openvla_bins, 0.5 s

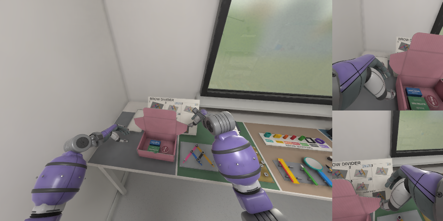R 137 60 583, -43 45 78, 54 -57 62, 38, tips 16 21 124, 21 73 125, 4 76 125, -12 75 122. L -215 141 608, 64 47 60, 14 70 -70, 37, tips 15 -21 125, 21 -73 126, 4 -73 125, -12 -74 122. Base. Camera 635, 0 -77 -64

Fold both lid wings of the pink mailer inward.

122 128 134 157 132 190 85 128 132 128 128 127 128 128 126 128 128 127 128 135 50 146 120 105 69 99 128 128 128 128 128 128 128 128 128 128 128 128 128 128 128
